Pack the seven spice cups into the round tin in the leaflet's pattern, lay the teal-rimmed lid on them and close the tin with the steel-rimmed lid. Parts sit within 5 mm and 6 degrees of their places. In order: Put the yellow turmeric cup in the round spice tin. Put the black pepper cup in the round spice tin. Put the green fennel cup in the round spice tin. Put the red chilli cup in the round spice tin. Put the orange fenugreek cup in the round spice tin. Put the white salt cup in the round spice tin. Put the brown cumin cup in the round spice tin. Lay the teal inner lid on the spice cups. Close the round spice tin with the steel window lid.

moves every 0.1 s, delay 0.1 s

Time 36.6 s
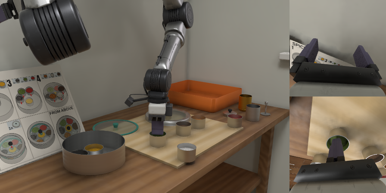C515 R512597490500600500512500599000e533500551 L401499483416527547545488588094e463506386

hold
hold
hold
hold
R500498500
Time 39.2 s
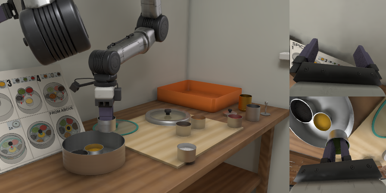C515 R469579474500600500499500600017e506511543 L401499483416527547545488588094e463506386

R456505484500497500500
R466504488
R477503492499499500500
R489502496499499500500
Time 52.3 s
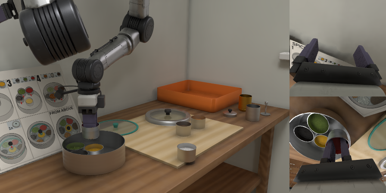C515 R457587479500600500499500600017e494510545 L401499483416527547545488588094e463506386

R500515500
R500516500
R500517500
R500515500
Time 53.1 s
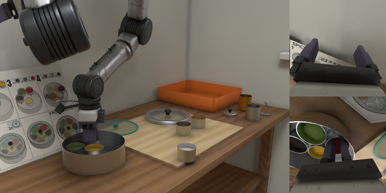C515 R457599479500600500499500600017e493512540 L401499483416527547545488588094e463506386

R500501500
R500500500499500500497
hold
hold
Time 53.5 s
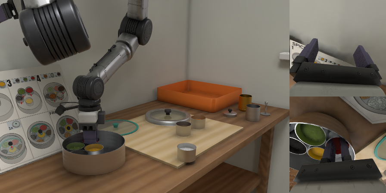C515 R457599479500600500499500600017e493512540 L401499483416527547545488588094e463506386

hold
hold
hold
R500494500501500500486
R500487500
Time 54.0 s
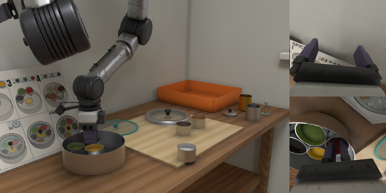C515 R457599479500600500499500600010e493512540 L401499483416527547545488588094e463506386

R500481500
R501476501
R506467504500500502500
R512460508501501505500
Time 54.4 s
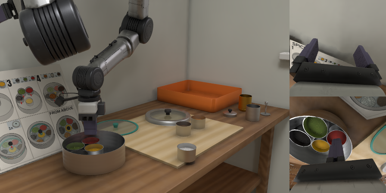C515 R457590479499600500499500600000e493511543 L401499483416527547545488588094e463506386

R526468517503504509500
R538482523504506514500
R546494527505506517500
R547498528505506517500
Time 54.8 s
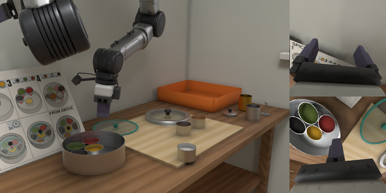C515 R469579487484599505505496600000e506506553 L401499483416527547545488588094e462507386

R547500528505506516500
R547500528505506515500
R548501528503507512500
R548502528501507508500
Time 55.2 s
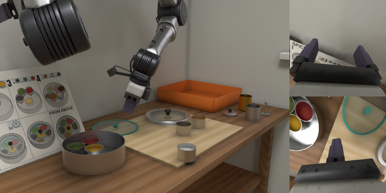C515 R489579499463592514516492598000e528497559 L401499483416527547545488588094e462507386

R548503528500508505500
R548504527499508502500
R549505527497508498500
R550506527496509494500
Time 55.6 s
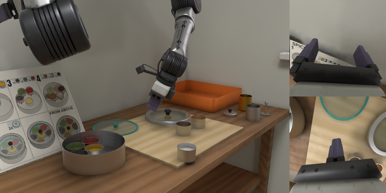C515 R509580510460590517527494596000e542487563 L401499483416527547545488588094e462507386

R550506526494509491500
R550507525492509489500
R549508525492509487500e506480513
R548508524491509485500e503482512
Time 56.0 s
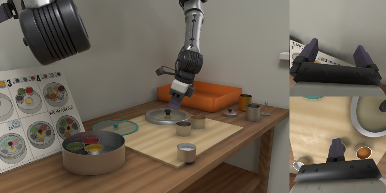C515 R530583522474596513539498592000e548477567 L401499483416527547545488588094e462506386

R546508523491509485500e503484510
R545507522492509486500e503486508
R535505517493507490500e501490506
R524503511495505493500
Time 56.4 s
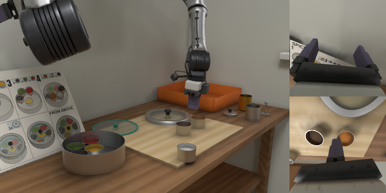C515 R549586531495600503551500586000e550470571 L401499483416527547545488588094e463507386

R512502506
R504501502
R500500500500500499500
hold
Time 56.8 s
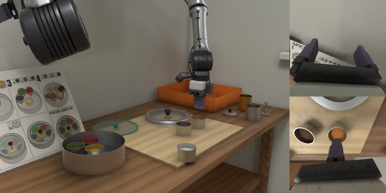C515 R554587533500600500553500585000e550469572 L401499483416527547545488588094e462506386

hold
R499509499
R499517500
R498521499
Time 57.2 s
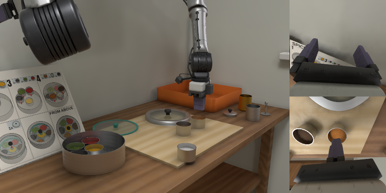C515 R553589533500600500553500585000e549470572 L401499483416527547545488588094e462506386

R499519500500500500519
R500517500
R501514500
R500508500
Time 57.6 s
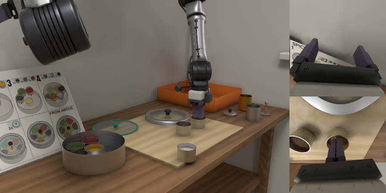C515 R553597533500600500553500585005e547476568 L401499483416527547545488588094e463506386

hold
hold
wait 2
R500499500
R500492500
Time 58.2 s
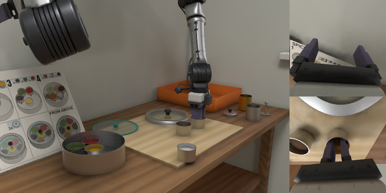C515 R553598533500600500553500585017e547478567 L401499483416527547545488588094e462506386

R500484500
R501479500
R501479500
R500486500
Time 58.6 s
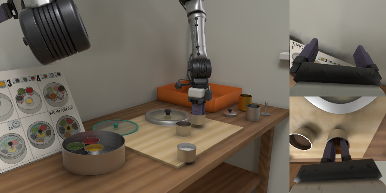C515 R553593533500600500553500585017e548473570 L401499483416527547545488588094e462506386

hold
hold
hold
hold
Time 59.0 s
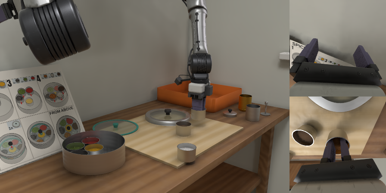C515 R553589533500600500553500585017e549471571 L401499483416527547545488588094e462506386

R498490498500499500500
R494480494500498500500
R484476485500496500500
R472479474500493500500
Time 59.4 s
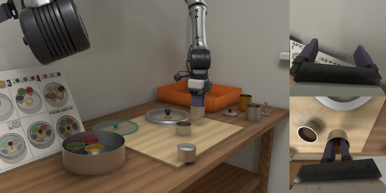C515 R551584532500600500552500586017e550468573 L401499483416527547545488588094e462506386

R464487465500491500500
R461494463500491500500
R460499462499491500500e479529494
R460500462500490500500e476532492
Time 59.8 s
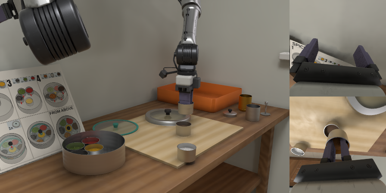C515 R537579517500600500541500591017e546472573 L401499483416527547545488588094e463506386

R460500462500490500500e475533489
R461500462500491500500e474532486
R460500463500491500500
R460500462500490501500
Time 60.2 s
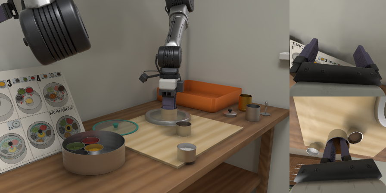C515 R520579501500600500527500596017e536485568 L401499483416527547545488588094e463506386

R460500462500490501500
R461500462500490500500
R460500463500491500500
R460500462500491500500
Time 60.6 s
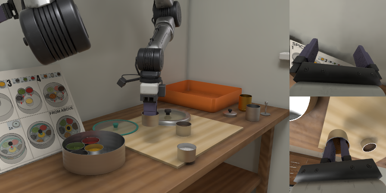C515 R503579485500600500513500599017e523499559 L401499483416527547545488588094e463506386

R460500462500491500500
R460500462500491500500
R460501463500491500500
R461503463499491500500
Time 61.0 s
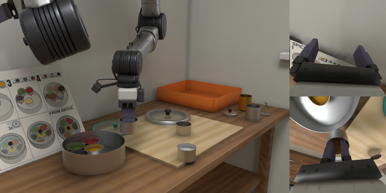C515 R487579469500600500500500600017e508509546 L401499483416527547545488588094e463506386

R461504463499492500500
R464504466500493500500
R472504473500495500500
R481503482
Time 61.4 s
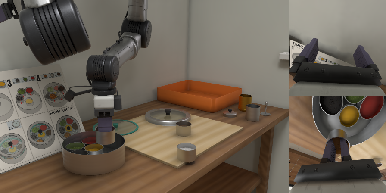C515 R471581454500600500488500599017e493514532 L401499483416527547545488588094e463506386

R490502491500499500500
hold
hold
hold
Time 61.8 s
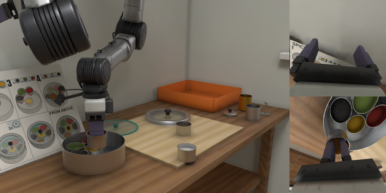C515 R467582450500600500487500599017e488515527 L401499483416527547545488588094e463506386

hold
R500503500
R500507500
R501509499
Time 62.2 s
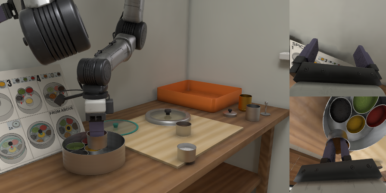C515 R467583451500600500487500599017e488515527 L401499483416527547545488588094e463506386

R501510499
R501512499
R500513499
R500514499
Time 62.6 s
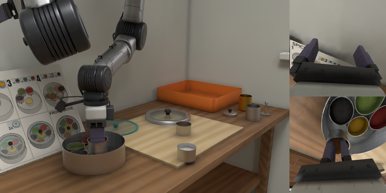C515 R468588450500600500487500599017e489516525 L401499483416527547545488588094e463506386

R500515500
R500516500
R500517500
R500515500
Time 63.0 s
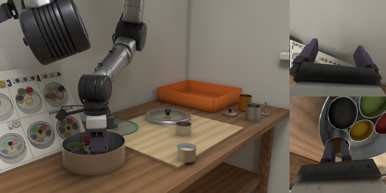C515 R468594450500600500487500599017e489516523 L401499483416527547545488588094e463506386

R500512500
R500508500
R500505500
R500503500
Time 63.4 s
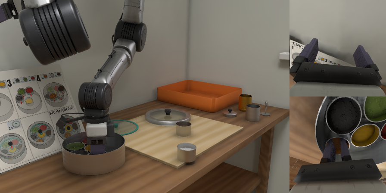C515 R468599450500600500487500599017e488516520 L401499483416527547545488588094e463506386

hold
hold
R500500500500500500497
hold
hold
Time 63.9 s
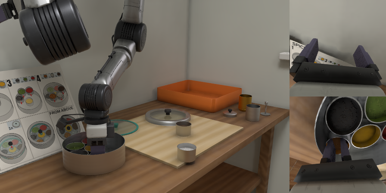C515 R468599450500600500487500599017e488516520 L401499483416527547545488588094e463506386

hold
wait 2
R500494500500500500486
R500487500
R500481501
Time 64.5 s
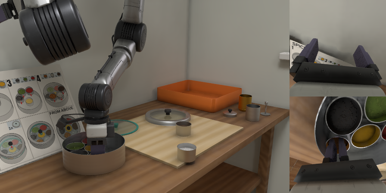C515 R468599450500600500487500599005e488516520 L401499483416527547545488588094e462506386

R501476500
R506467501499500503500
R512461502498499506500
R523469505497499511500
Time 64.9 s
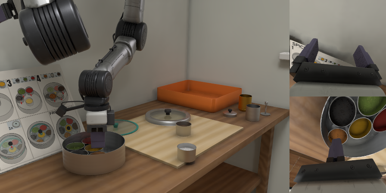C515 R468588450498600499487500599000e489516525 L401499483416527547545488588094e462506386

R532482506496499516500
R541493507496498518500
R543498508496497518500
R547501508497496513500e547492513
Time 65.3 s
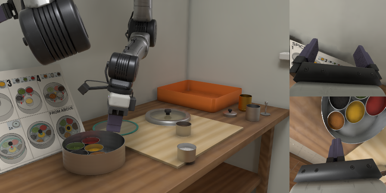C515 R481579453479597494484503599000e501514534 L401499483416527547545488588094e462506386

R552504509498494507500e553489510
R556507510501492499500e548488507
R555508511504491494500
R552509510505491490500e526492502
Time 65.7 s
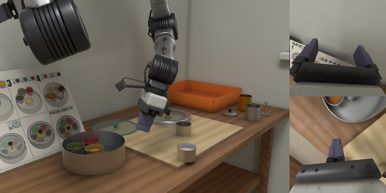C515 R502580457469594489476503597000e521510539 L401499483416527547545487588094e462506386

R551510510506491487500e524493500
R548510510507491485500e517495498
R542509509507491485500
R530507506505494488500
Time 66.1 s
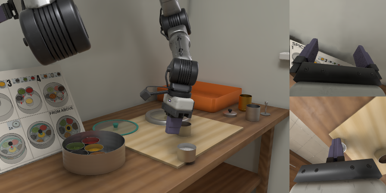C515 R523584461487599495463500593000e530507539 L401499483416527547545488588094e463506386

R520505504503496492500
R510502502502498496500
R503500501501499498500
hold
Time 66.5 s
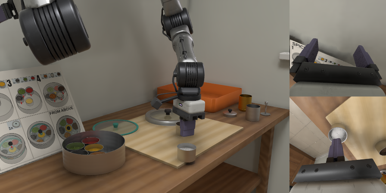C515 R533586463499600500457500590000e531507538 L401499483416527547545488588094e463506386

hold
R499509500
R499518500
R499521499
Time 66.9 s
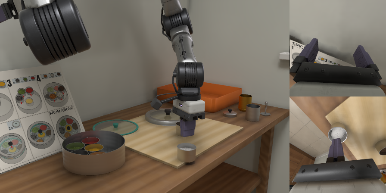C515 R533588463500600500457500590000e531507537 L401499483416527547545488588094e463506386

R500519499500500500519
R500517500
R500514500
R499508500
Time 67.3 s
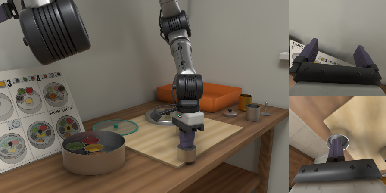C515 R533596463500600500457500590000e529509534 L401499483416527547545488588094e463506386

hold
R500500501
hold
hold
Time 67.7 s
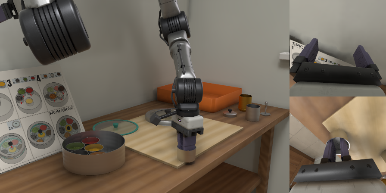C515 R532598463500600500457500590016e528510533 L401499483416527547545488588094e463506386

R500499500
R500492500
R500484500
R500479500
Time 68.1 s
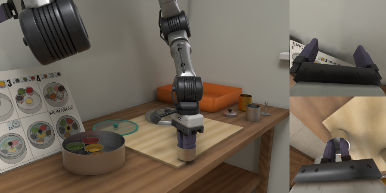C515 R532596463500600500457500590016e529509534 L401499483416527547545488588094e463506386

R500479500
R500487500
hold
hold
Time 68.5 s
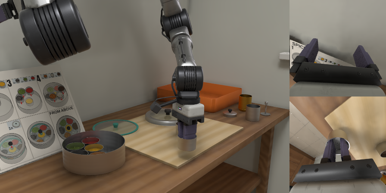C515 R533589463500600500457500590016e530508537 L401499483416527547545488588094e463506386

hold
hold
R498490499
R494481499500501500500
R481477500500504500500
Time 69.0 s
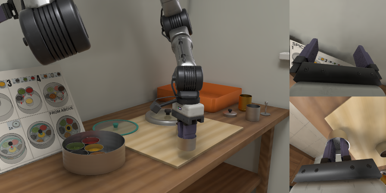C515 R532588463500600500457500590016e531507537 L401499483416527547545488588094e463506386

R466479501500507500500
R454485500500509500500
R451493499500509500500
R449498499500509500500
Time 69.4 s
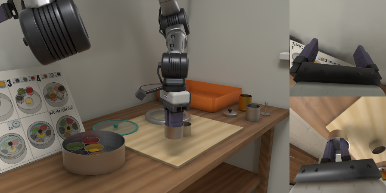C515 R520579463500600500465500594016e528507540 L401499483416527547545488588094e463506386

R449501499500509500500
R449502499500509501500
R449503499500509501500
R450504500500509500500
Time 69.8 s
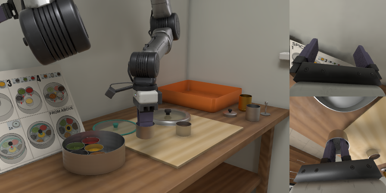C515 R498579462500600500478500597016e519511538 L401499483416527547545488588094e463506386

R453505499500508500500
R465505499500506500500
R477504500
R489502501500501500500
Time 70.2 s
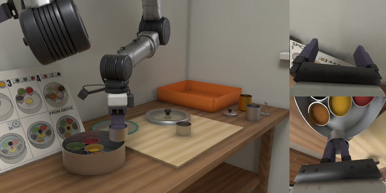C515 R480581462500600500489500599016e509513535 L401499483416527547545488588094e463506386

hold
hold
hold
R500503500
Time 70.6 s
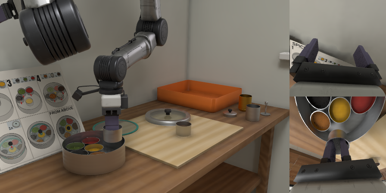C515 R477582462500600500490500599016e507514535 L401499483416527547545488588094e463506386

R500507499
R500510499
R501511500
R502512500
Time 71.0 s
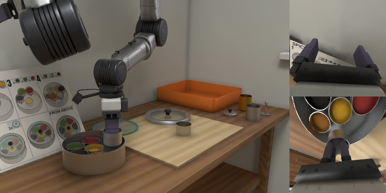C515 R477585462500600500490500599016e507514534 L401499483416527547545488588094e463506386

R501512500
R501514500
R500515500
R500516499
